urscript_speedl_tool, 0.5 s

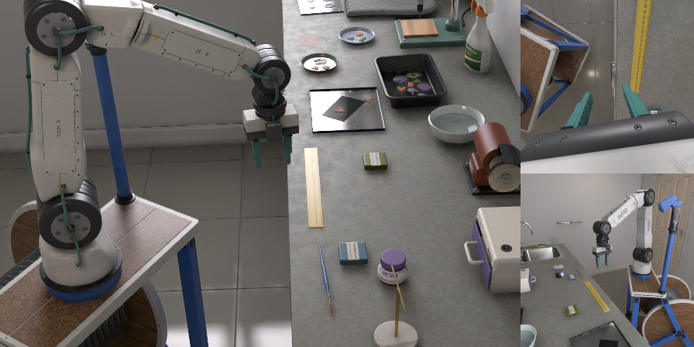R -31 1071 1548, -1 100 0, 98 1 19, 54. Camera 1209, -3 58 81, 100 5 0

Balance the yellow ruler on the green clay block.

speedl(in_tool([0.108, 0.152, 0.066, -0.01, -0.01, 0.35]), a=5)
rq_move(129)
